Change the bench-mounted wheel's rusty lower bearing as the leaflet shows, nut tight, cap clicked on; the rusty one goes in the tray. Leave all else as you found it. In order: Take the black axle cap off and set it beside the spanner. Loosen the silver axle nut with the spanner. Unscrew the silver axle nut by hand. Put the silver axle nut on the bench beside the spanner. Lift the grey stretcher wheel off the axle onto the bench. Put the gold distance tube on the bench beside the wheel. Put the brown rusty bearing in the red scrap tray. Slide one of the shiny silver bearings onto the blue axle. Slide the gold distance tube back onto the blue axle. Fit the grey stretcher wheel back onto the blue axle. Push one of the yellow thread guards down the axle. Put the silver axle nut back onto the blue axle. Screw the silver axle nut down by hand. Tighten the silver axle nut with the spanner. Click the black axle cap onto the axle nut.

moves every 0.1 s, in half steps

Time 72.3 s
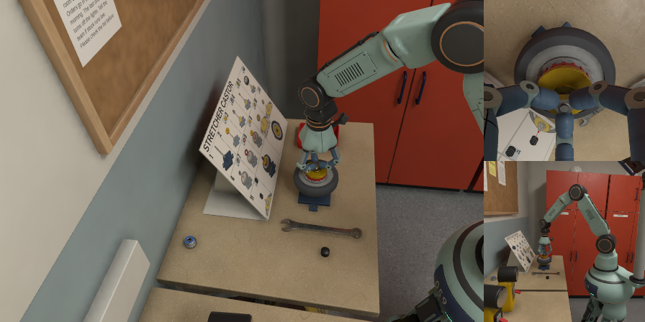C544 R532690435500600500518500402012t500486632i512507632m488507632e579572388

R498500500500480500500t500505497i491495494m508497495
Rt500504497i492496495m507498496
Rt500503498i494497496m505498497
R500498500
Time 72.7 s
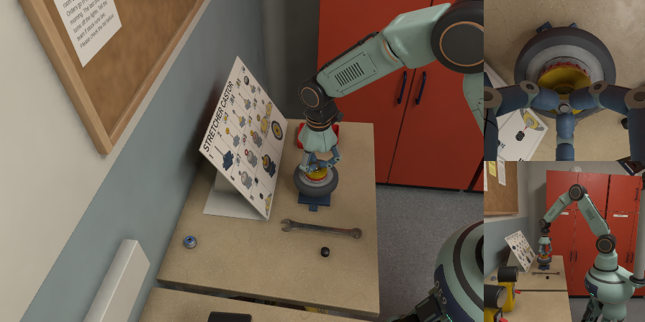C544 R532690435500600500527500404012t500485632i512507632m488508632e579572388

R500486500i493496495
R500474498
R496468487500494500500
R490472475500486500500
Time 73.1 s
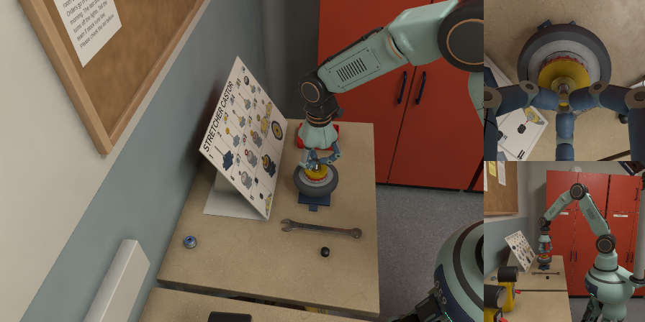C544 R532685434499600500528500404012t500485632i512507632m488508632e581570385

R481494459500484498500
R472518442500484498500
R466534429500482500500
R462540419500480500500
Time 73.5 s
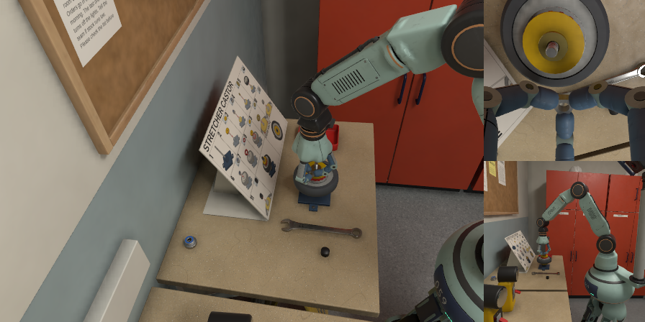C544 R527686424500600500539500408012t500485632i512507632m488508632e578570381

R461540415498480500500t500504497m506497496
R461540415498478502500t500505497i492496495m507497496
R463542415500478502500i491496494m508496495
R464546417500478500500
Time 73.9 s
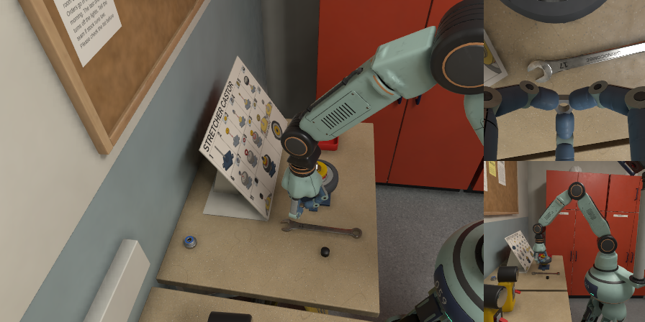C544 R518697403500600501555500416012t500485632i512507632m488508632e572572375

R465558427498478500500t500505497
R472570440498478500500
R484574462498480500500
R493568483500484502500
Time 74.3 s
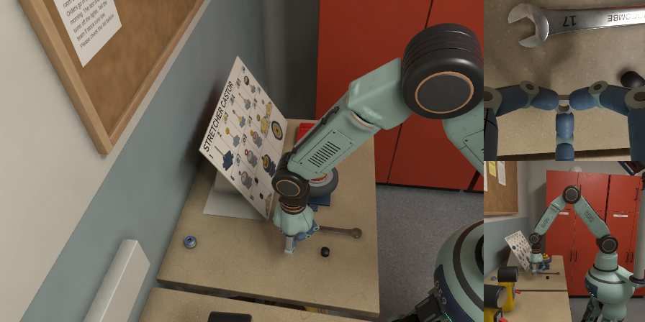C544 R512711390501600500568499427012t500485632i512507632m488507632e561580372

R497550496500490502500
R500528500t500504498i493497496m506497497
R500512500t500501499i497499499m502499499
Rt500499500i501500500m499500500
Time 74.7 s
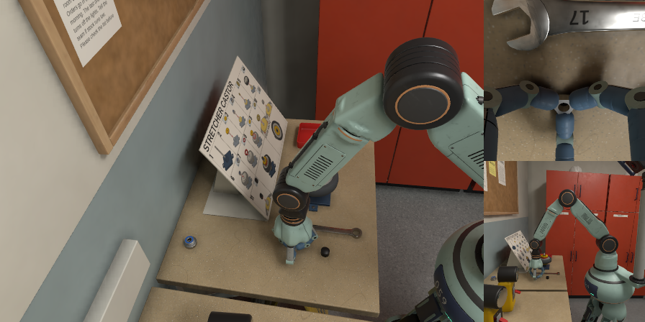C544 R512719389500600500571500430012t500485632i512507632m488508632e556584373

Rt500497500i503501500m497502500
Rt500495500i504502500m496503500
Rt500492501i508505500m493504500
Rt500494501i506504500
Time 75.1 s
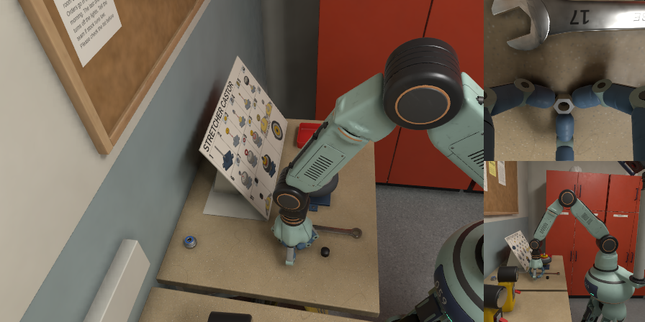C544 R512719389500600500571500430022t500480632i516509633m484510632e557584373

Rm496502500
hold
hold
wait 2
R500480500t500495500i505503500m495503500
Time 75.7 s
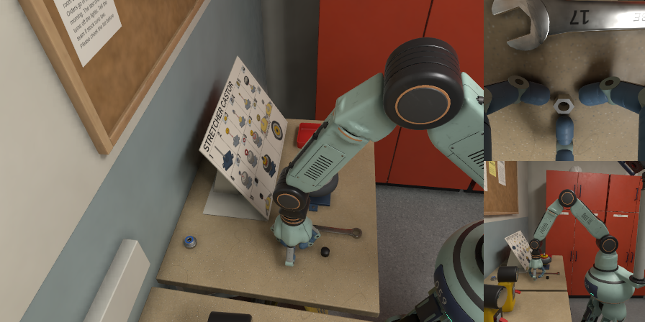C544 R512718389500600500571500430031t500476633i520512633m480512632e557584373

R500460502500502500500t500489504i515509510m485508510
R503448506500506500500t500479512i522512513m478512513
R506446511500508500500t500469512i532518512m468518512
R510448521500508500500t500463509i531517506m466520506
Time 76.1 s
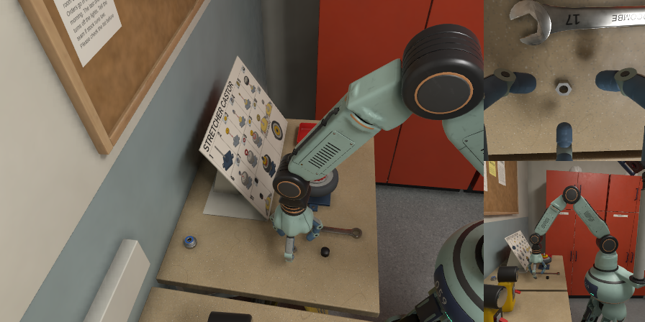C544 R512708391500600500569500427076t500456643i541523645m459523645e563578372

R513452530500510500500t500462504i530517502m470518502
R516460538500510498500t500474501
R519466543500508498500t500486499i510506499
R522474547500508500500
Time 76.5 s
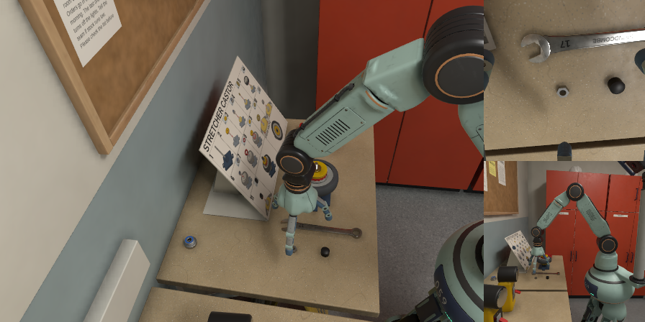C544 R516699399500600500563500423142t500419647i570540647m429541647e569573374

R522476549500508500500
R522478549500506500500
R521478551500506500500
R523478551500508500500
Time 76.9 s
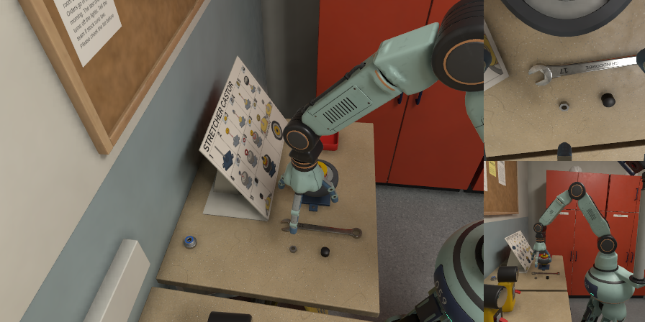C544 R521694410499600499559500419142t500418647i571541647m429541647e574571377

R523478551502508498500
R522478549502508498500
R522478549500508500500
R523478551500508500500
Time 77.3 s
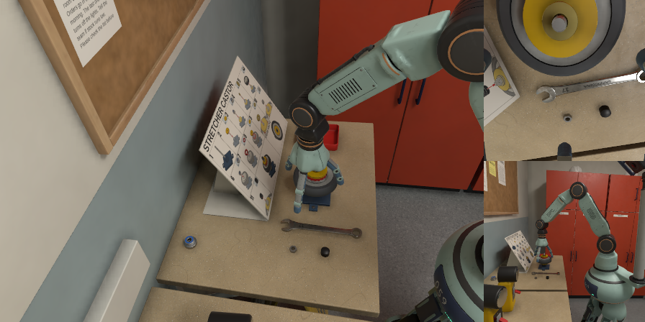C544 R525689421500600500554500416142t500418647i571541646m429541647e578570381

R522480549500508500500
R522484549502508500500
R522490549502508500500
R516514538500510500500
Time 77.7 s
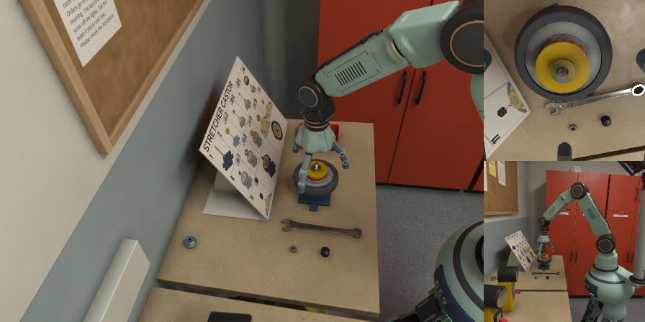C544 R530685432500600500549500413142t500418647i571541646m429541647e580570385

R510540525500510500500
R504560513
R503566504
R502554498
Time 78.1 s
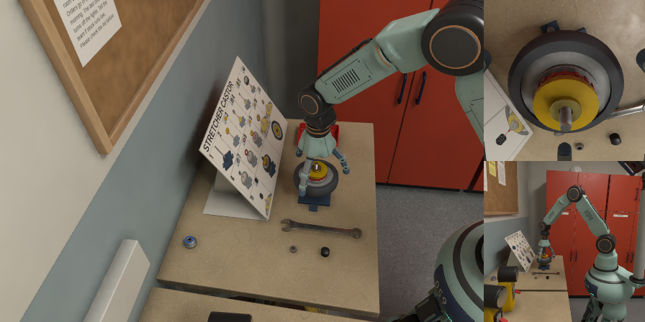C544 R532695435500600500545500410142t500418647i571541646m429541647e576575390

R500534498
R500514500
hold
R500500500
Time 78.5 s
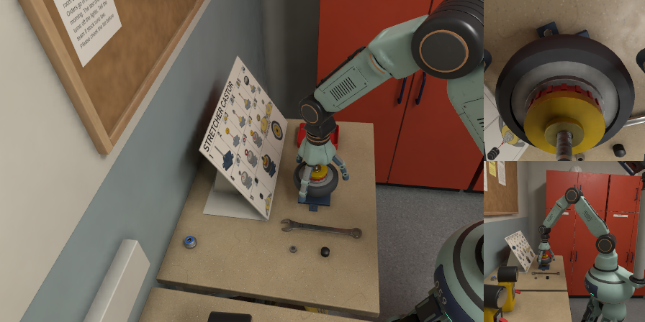C544 R532701435500600500545500411142t500418647i571541646m429541647e574577392

Rt500505500i495498500m504497500
hold
Rt500505500i496498500
Rt500504500i496498500m503498500
Ri496497500m503498500
Rt500503500m503498500
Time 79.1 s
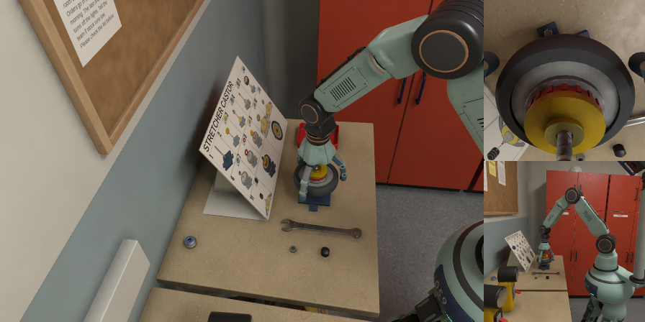C544 R532701435500600500545500411133t500425647i563537647m435537647e574577392

Rt500503500i496498500m503498500
Ri496498500m503498500
Rt500503500i496498500
Rt500503500i496498500m503499500
Rt500503500i501500500m503499500
Rt500503499m503499499
Rt500503499m499501499
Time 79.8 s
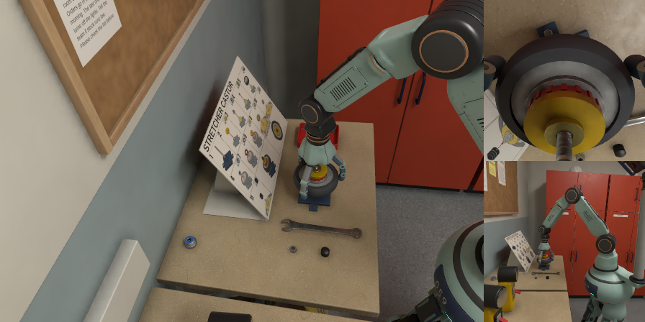C544 R532701435500600500545500411122t500432646i560535647m440535646e574577392

Rt500503500
Rt500508502i488493502m512493502
Rt500527501i463479498m537478499
Rt500545495i443467486m557466487
Rt500550491i438465480m562464481
Ri439465481
hold
Rm561463481
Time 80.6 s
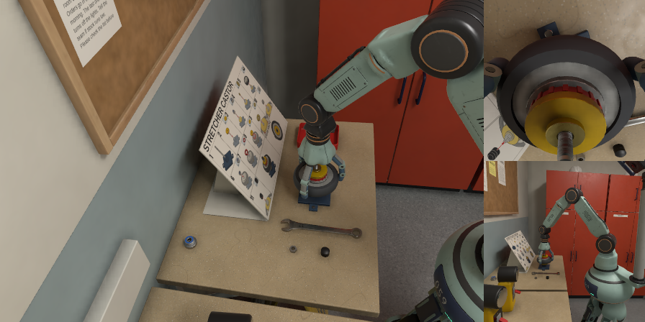C544 R532701435500600500545500411116t500436647i557534647m442535647e574577392

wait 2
R500492500
R500482500
R500474502
R500466502
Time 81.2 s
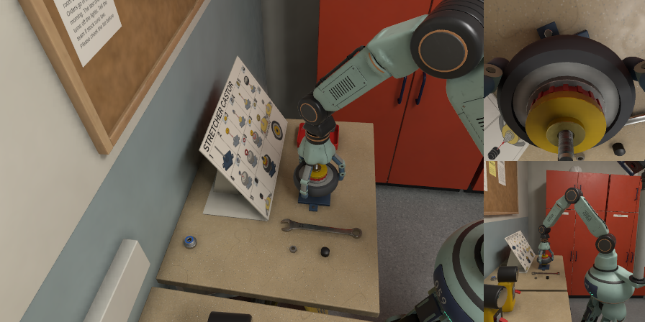C544 R532701435500600499545499411116t500436647i557534647m442535647e574576392

R500460502
R500454502
R500426502
R500416500
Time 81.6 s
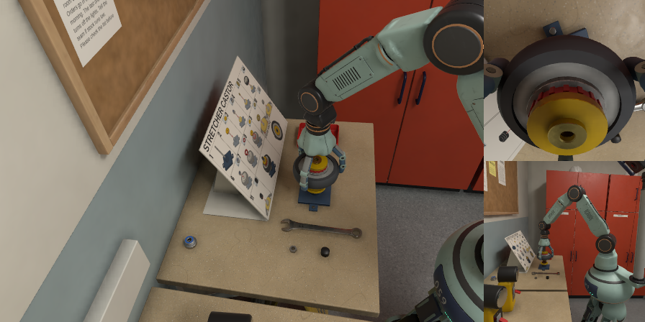C544 R532691436499600500545500411116t500436647i557534647m442535647e578572388

R502426500500504498500
R505434503500510498500
R518456511498524500500
R534468523498538500500
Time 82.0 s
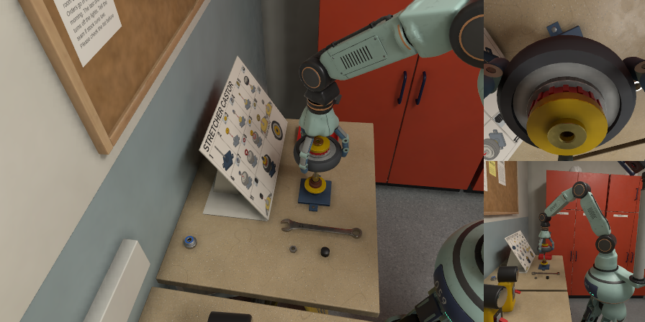C544 R533677437500600500536500407116t500436647i557534647m442535647e584568384

R553490536500542500500
R566514546500540500500
R573536549500542498500
R573544551500546498500
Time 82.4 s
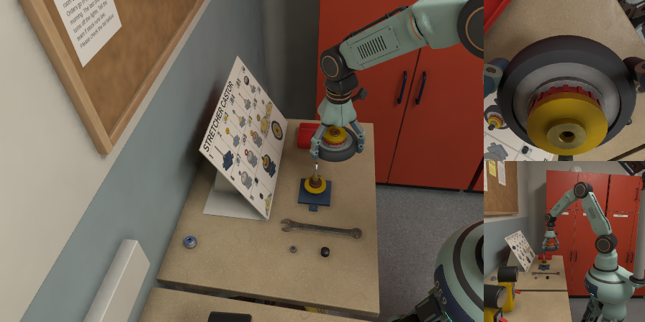C544 R545678445499600500509500400116t500436647i557534647m442535647e588568388

R569558547500548500500
R559572539500550500500
R541584528502550500500
R527592518502548500500
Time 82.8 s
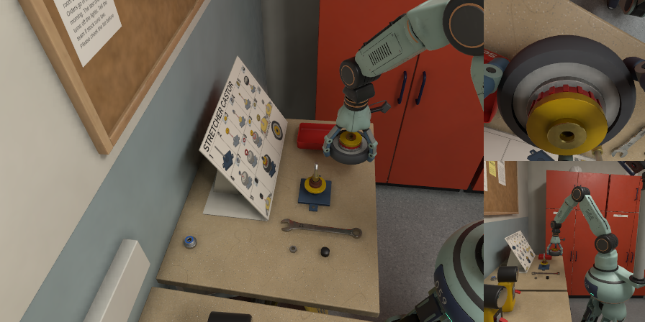C544 R559696455499600500467499406116t500436647i557534647m442535647e588573399

R513588508500542500500
R504576501500532500500
R500552498502518500500
R500528498t500536497i452471491m548470491
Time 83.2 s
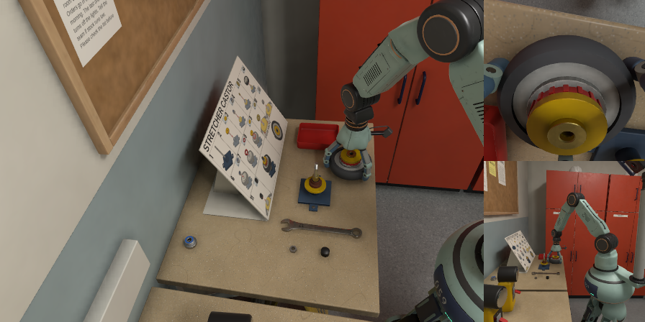C544 R561713456500600500445500417116t500436647i557534647m442535647e583581408

R502512498t500513501i483490502m517490502
Rt500499500i501501500m499501500
Rt500497500i503501500m497502500
Rt500495500i504502500m496502500
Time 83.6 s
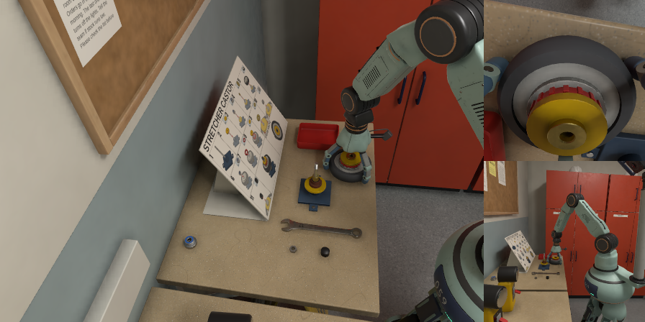C544 R561714456500600500444500417121t500434647i559535647m440537647e583582409

R500500500t500485499i511506500m489505500
Rt500487500i509505500
Rt500493500i504502500m496501500
Rm502498500
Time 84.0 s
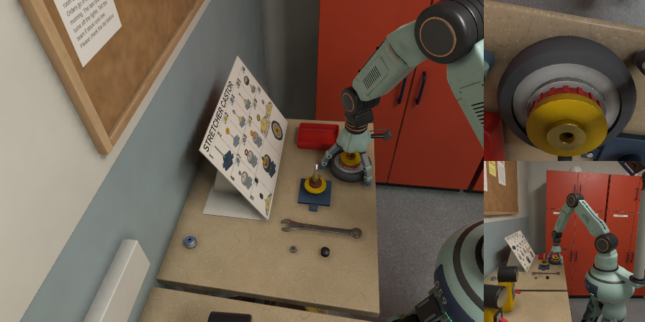C544 R561714456500600500445500417142t500420646i569541647m430542647e583582409

hold
hold
hold
R500478500
R500456500t500506500i497497500m504497500
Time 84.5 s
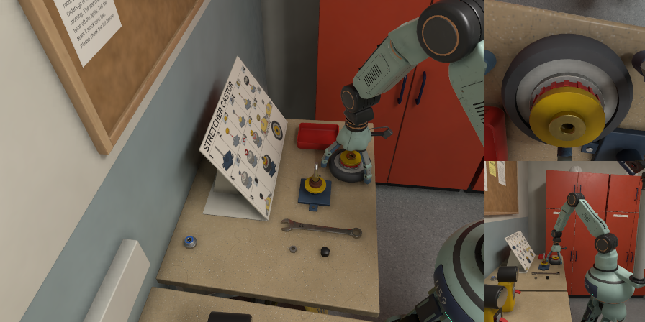C544 R561711456500600500445500417140t500422647i567539647m433539647e583581408

R500450500t500512500i491494500m510494500
R500452500
R498458498t500508499i492495499m509495499
R495464497t500505499i492495499m509495499
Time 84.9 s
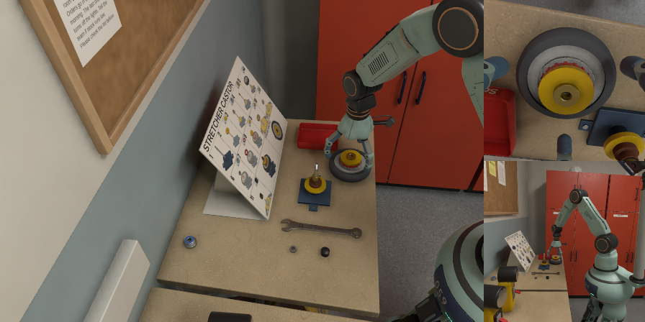C544 R561702456500600501445500417116t500434647i558533647m443533647e587576403

R493468495t500504500i491495499m510494500
R491468493t500505500i490495500m511494500
R487470492t500507500i489494500m511493500
R484472490t500508500i489494500m510494500
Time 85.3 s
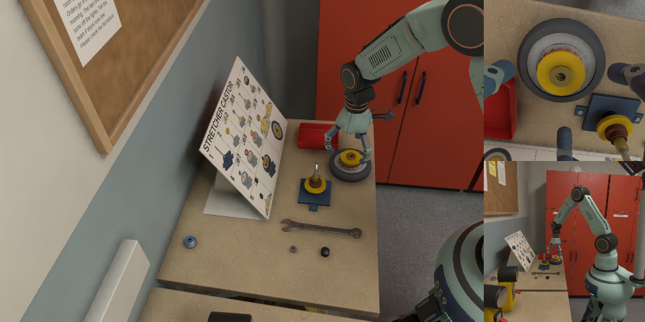C544 R559694454500600500445500417091t500441646i545526647m457525646e588573398

R482474489t500509500i490494498m510494495
R479476485t500508500i490494493m511494491
R477480484t500508500i490494490m512493487
R475484484t500509499i489493488m510494490
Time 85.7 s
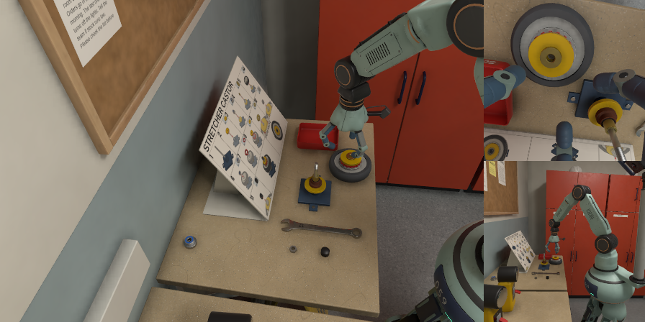C544 R554689451500600501445500417064t500451646i532519639m471517636e588571394

R475486482t500512494i490494492m510494495
R475486482t500512491i491495496m503498498
R473486482t500512488i497499498m504498499
R475488482t500512491i497498499
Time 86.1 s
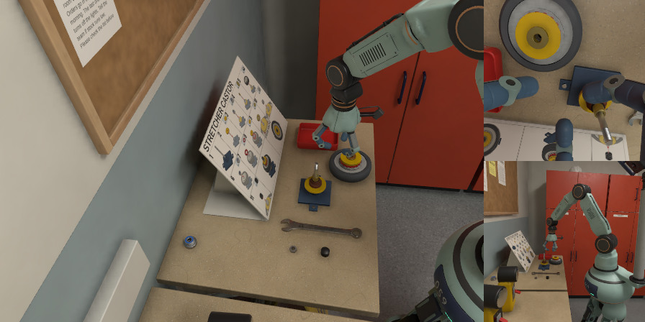C544 R548686447500600501445500417042t500466636i523514633m477513633e587570391

R474490480t500509495
R475488482t500505499i499499500
R473488482t500496503i496498498m504497498
R473488482t500494502i499500500m501500500
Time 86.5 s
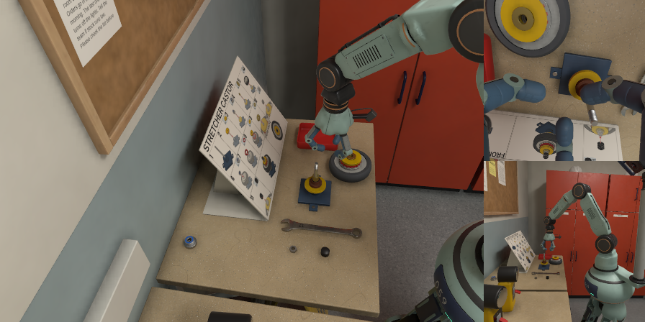C544 R543684443500600500445500417036t500472634i522512632m478513632e585569388

R475488482t500503498
R474488480t500506497
R472488480t500506498
R473492482
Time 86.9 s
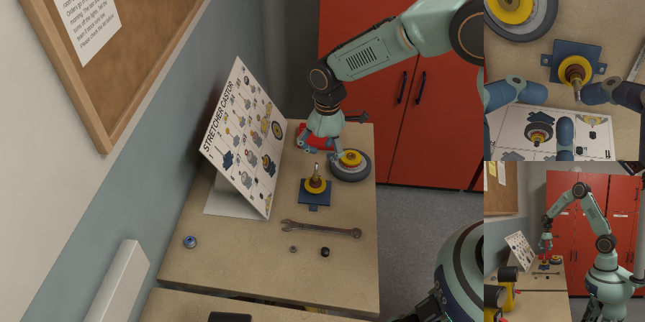C544 R537681438500600501445500417033t500475633i521512632m479513632e584569386

R475500482m499500500
R475508482
R482520489
R491530493
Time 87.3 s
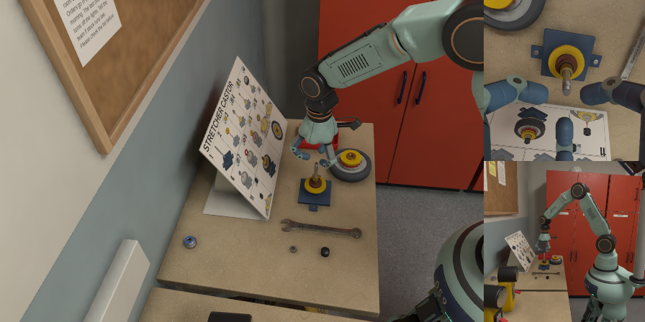C544 R532683435500600500445500417034t500475633i521512632m478513632e581570385

R497544496
R500556498
R498566500
R500570500
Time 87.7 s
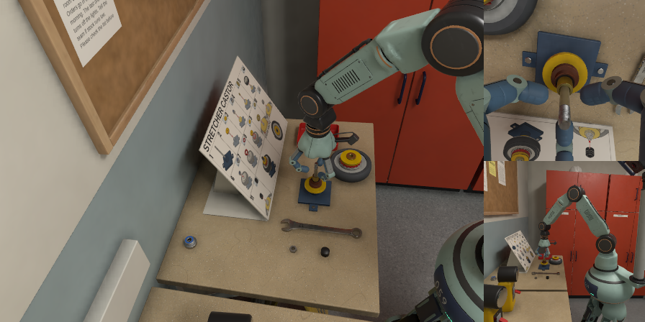C544 R532697435500600500445500417034t500475633i521512632m478513632e577574389

R502554500
R500532500
R500514500
hold
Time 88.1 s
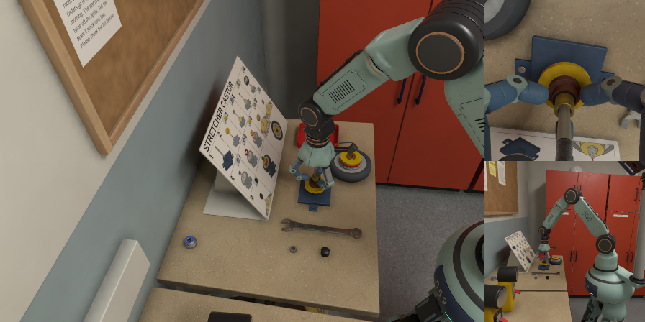C544 R532703435500600500445500417034t500475633i521512632m478513632e573577393

hold
Rt500505500i496498500m504498500
hold
Ri496497500m504498500
Rt500504500i496497500m504497500
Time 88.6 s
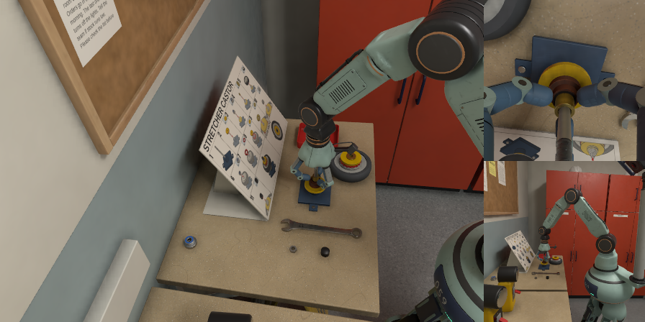C544 R532703435500600500445500417026t500479633i518511632m482511632e573577392

Ri496497500m504497500
Rt500503500i496498500m504497500
Rt500504500i496498500m504498500
Rt500504500i496498500m504498500
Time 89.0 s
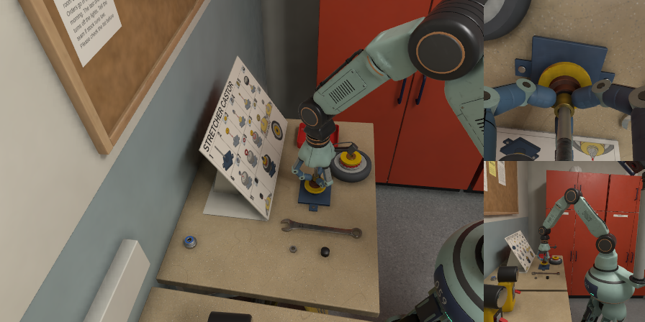C544 R532703435500600500445500417018t500482633i514508632m485508632e573577392

Rt500504500i500500501m504498500
Rt500500499i499499499m501500499
Rt500503497i494497496m505497496
Rt500506495i489494492m509494492
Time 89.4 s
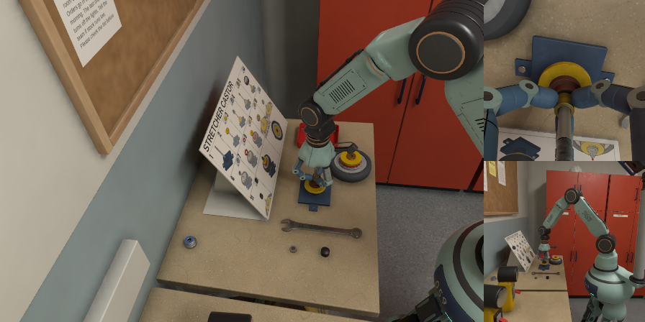C544 R532703435500600500445500417014t500485633i513508633m487508633e573577392

Ri491495494m508495494
Rt500505497
hold
hold
R500484500
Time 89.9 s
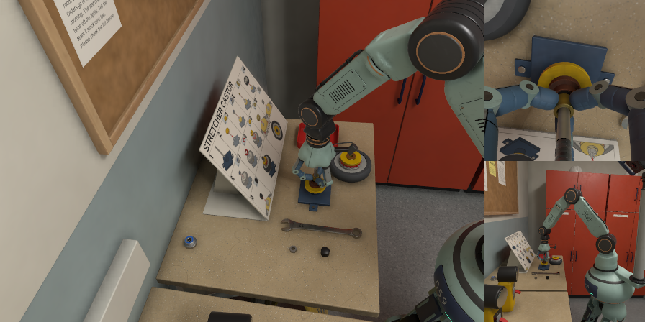C544 R532703435500600500445500417012t500485632i512507632m488507632e573577392

R500468500
R500450500
R500438500i492495494m508495495
R500432500498502500500t500506496i491494493m509495494
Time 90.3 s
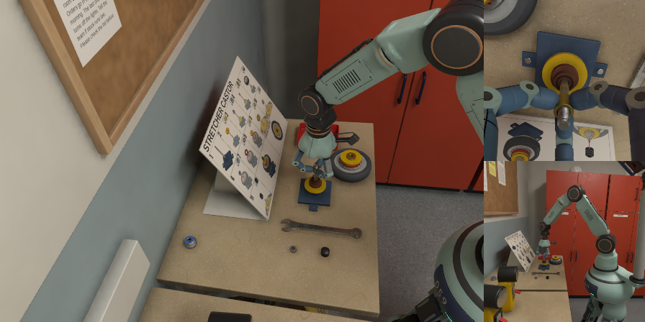C544 R532693435500600501445500417012t500485632i512507632m488507632e578573389

R499432504498504500500
R498450523500512500500t500505497i492495495m507496495
R495472545500520500500i492495494m508495495
R493510564500522498500
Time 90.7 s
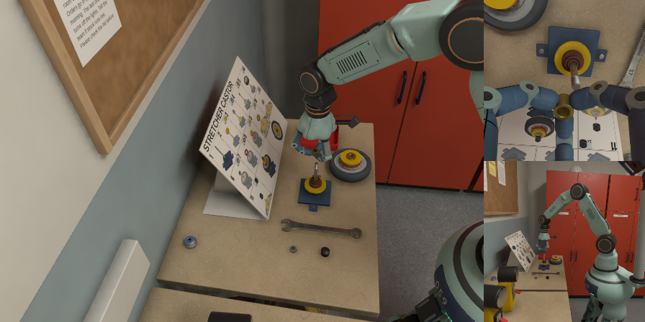C544 R531682440499600500438500422012t500485632i512507632m488507632e581571388

R489542577500522498500
R489564579500522500500t500506497i491495494
R490574575500522502500t500507496i490494493m509494494
R492586562500524502500t500508495i489493491m511494492
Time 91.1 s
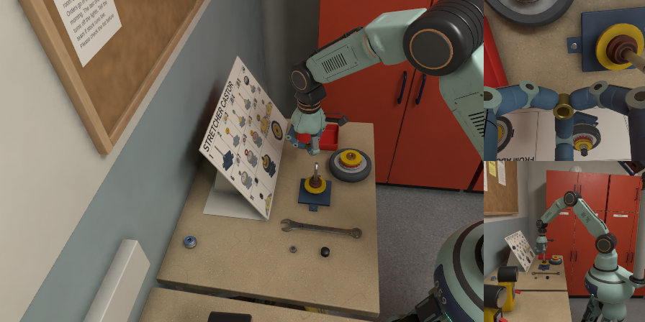C544 R529694456500600499425500434012t500485632i512507632m488507632e574582402

R494596548502524500500i489493492
R497594529502522500500
R498584514502518502500
R501560504502510502500
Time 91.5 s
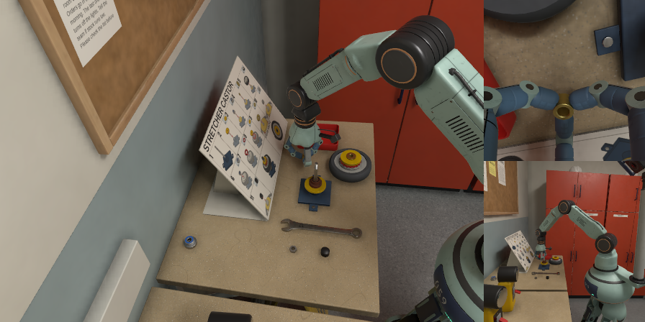C544 R528714464500600499415500447012t500485632i512507632m488507632e568596412

R500532500t500506497i491495494m508495495
R500514500t500502499i497498498m503498498
Rt500499500i501500500m499500500
Rt500497500i503502500m497502500
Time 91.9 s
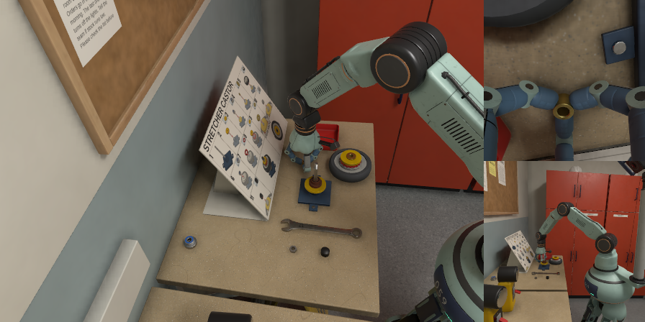C544 R528718464500600500415500448013t500485632i513507632m488507632e567598413

Rt500495500i504503500m496503500
R500500498t500490500i509506500m491506500
Rt500492500i508505500m492505500
Rt500495500i505503500m495503500
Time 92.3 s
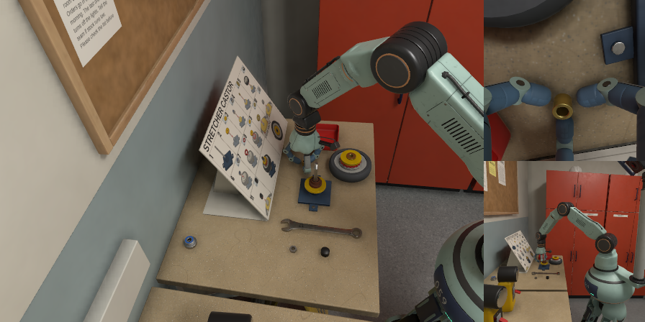C544 R528718464500600500415500448027t500478632i518511632m482511632e567598413

hold
Ri500500501
Rm500500501
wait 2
R500480500
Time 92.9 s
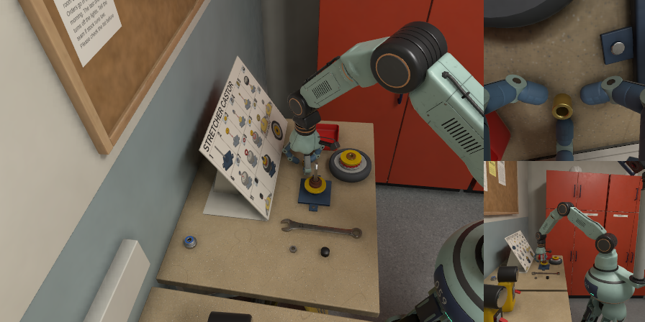C544 R528718464500600500415500448034t500475632i521513633m479513633e567598413

R500454500
R501426494
R503410483
R505404469
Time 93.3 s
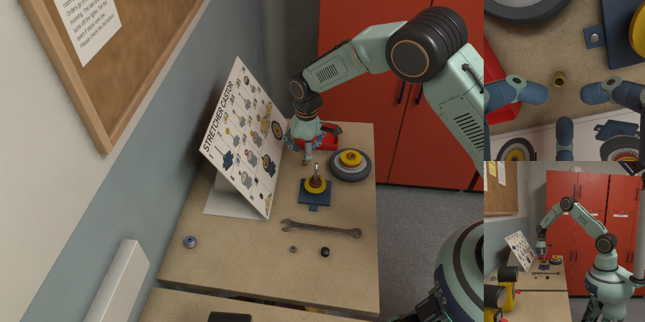C544 R528701461500600500415500448034t500475632i521513633m479513633e571589407

R504408453
R506416436
R510426425
R509438423
